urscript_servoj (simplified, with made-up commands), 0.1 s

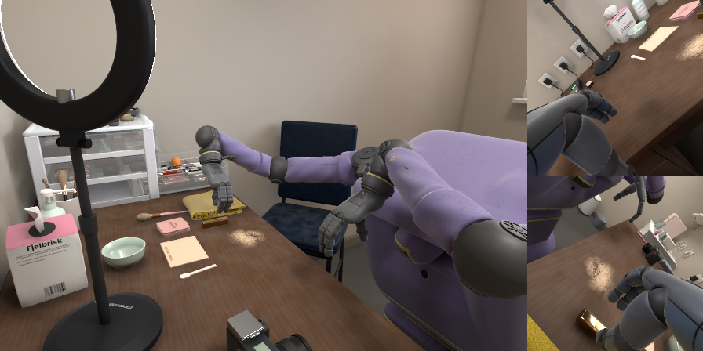R joints 88 58 -32 81 105 -103 -69, 606 -401 63, 13 1 -99, 0 100 1, 38, tips 17 14 106, 26 68 107, 7 68 107. L joints 122 2 -74 120 70 -116 109, 464 -38 88, 0 0 -100, -100 0 0, 83, tips 17 11 104, 26 -92 107, 7 -92 107. Torso joints 62. Camera 894 401 420, -45 -84 -30, -88 47 1
right: servoj([1.5304, 1.0205, -0.5657, 1.4076, 1.8341, -1.8041, -1.2018])
right: rq_move(138)
right: set_thumb([0.017, 0.014, 0.106])
right: set_index([0.026, 0.068, 0.107])
right: set_middle([0.007, 0.068, 0.107])
left: servoj([2.1261, 0.0364, -1.2932, 2.0949, 1.2266, -2.0207, 1.9069])
left: rq_move(0)
left: set_thumb([0.017, 0.011, 0.104])
left: set_index([0.026, -0.092, 0.107])
left: set_middle([0.007, -0.092, 0.107])
set_torso([0.062])

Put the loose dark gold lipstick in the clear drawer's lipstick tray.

right: servoj([1.5005, 1.0128, -0.5896, 1.3922, 1.8208, -1.7595, -1.2501])
right: rq_move(159)
right: set_thumb([0.017, 0.015, 0.106])
right: set_index([0.026, 0.064, 0.107])
right: set_middle([0.007, 0.064, 0.106])
